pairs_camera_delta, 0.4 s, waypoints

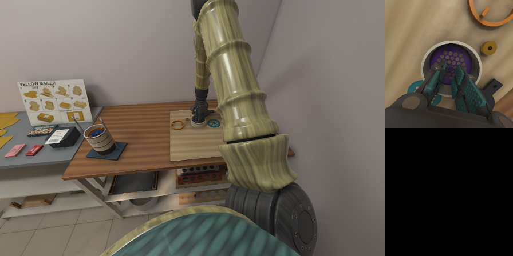R 55 -60 995, 0 73 68, -40 -63 67, 23. Base. Head -44 43. Camera 677, 0 -73 -68

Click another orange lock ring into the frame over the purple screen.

position x=-10 y=-29 z=-27 grip=+3 | base forward=+0 left=+0 turn_left=+0.0
